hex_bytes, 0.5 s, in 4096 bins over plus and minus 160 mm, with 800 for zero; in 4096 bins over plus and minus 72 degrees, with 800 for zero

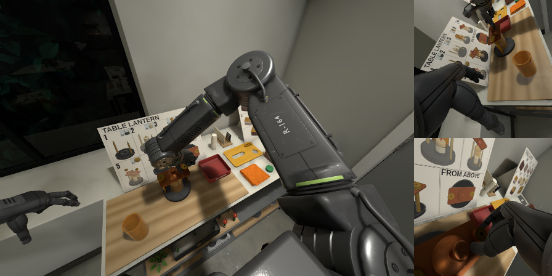R -91 454 360, -1 100 0, 55 1 84, 18, tips 13 17 105, 12 61 106, 5 36 62, -8 34 55, -18 33 50. L -392 385 138, 0 100 0, -49 0 -87, 81, tips 13 11 103, 20 -89 104, 5 -90 105, -9 -34 55, -18 -33 50. Base. Camera 592, 0 64 77, 100 0 0

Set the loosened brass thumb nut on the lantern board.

7FF7F98028047FE8A1C578008008008008008008008008008008008008008008008037FB7FF800800800000800800800800800800800800800800800800800800800800800800
